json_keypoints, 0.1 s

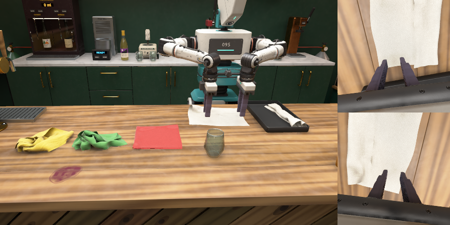R 545 -172 974, -8 0 -100, 100 -1 -8, 36. L 546 -2 974, -7 0 -100, -100 0 7, 36. Base. Camera 1650 -411 1463, -91 4 -40, 4 100 1
{"right": {"points": [554.4, -172.3, 1094.0, 517.2, -172.0, 976.5, 572.8, -172.4, 972.1]}, "left": {"points": [554.9, -2.1, 1093.7, 518.1, -1.9, 976.1, 573.9, -2.1, 971.9]}, "base": [0.0, 0.0, 0.000]}

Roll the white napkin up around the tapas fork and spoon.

{"right": {"points": [559.8, -173.0, 1082.3, 527.4, -172.4, 963.1, 586.1, -172.8, 961.6]}, "left": {"points": [561.1, -6.8, 1083.0, 529.1, -6.3, 963.7, 588.0, -6.5, 962.4]}}
